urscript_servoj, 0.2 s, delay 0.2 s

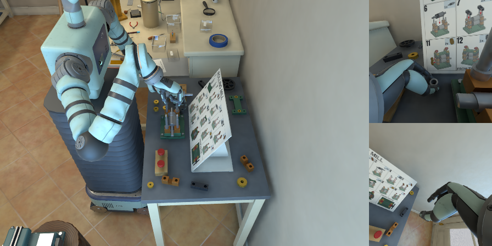R joints 46 74 -4 129 125 -139 112, 397 -310 451, 0 1 -100, 98 -18 -1, 17, tips 13 19 104, 13 60 106, 5 37 62. L joints 12 27 -54 100 -4 -65 135, 405 83 12, 31 -50 -81, -85 -53 0, 6, tips 13 -27 104, 13 -54 105, 5 -37 58. Torso joints 339. Base. Camera 469 -977 1113, -3 66 -75, 100 5 0
servoj([0.8092, 1.2861, -0.0751, 2.2472, 2.1855, -2.4334, 1.9582]) # right
rq_move(201) # right
set_thumb([0.013, 0.019, 0.104]) # right
set_index([0.013, 0.060, 0.106]) # right
set_middle([0.005, 0.037, 0.062]) # right
servoj([0.2045, 0.4766, -0.9343, 1.7502, -0.0661, -1.1327, 2.3503]) # left
rq_move(237) # left
set_thumb([0.013, -0.027, 0.104]) # left
set_index([0.013, -0.054, 0.105]) # left
set_middle([0.005, -0.037, 0.058]) # left
set_torso([0.339])
set_base([0.000, 0.000, 0.0000])

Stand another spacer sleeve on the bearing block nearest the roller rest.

rq_move(203) # right
set_index([0.013, 0.059, 0.106]) # right
servoj([0.1997, 0.4843, -0.9182, 1.7986, -0.0315, -1.1709, 2.3295]) # left
rq_move(255) # left
set_thumb([0.014, -0.039, 0.101]) # left
set_index([0.015, -0.041, 0.101]) # left
set_middle([0.006, -0.037, 0.055]) # left
